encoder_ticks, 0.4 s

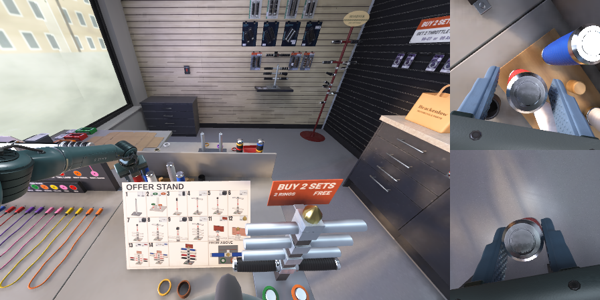R joints 117 69 -99 58 -114 100 65, 452 -672 418, 5 -41 -91, -99 -13 1, 36. L joints 90 39 -124 55 -93 50 65, 634 434 123, 31 26 -92, 65 -76 0, 55. Torso joints 460. Base. Head 1 34. Camera 118 2 626, 83 2 -56, 2 -100 0
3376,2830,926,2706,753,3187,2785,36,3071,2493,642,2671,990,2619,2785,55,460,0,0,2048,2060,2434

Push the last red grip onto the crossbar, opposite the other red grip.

3377,2830,927,2708,752,3188,2786,0,3070,2494,641,2672,989,2617,2787,15,460,0,0,2048,2059,2434
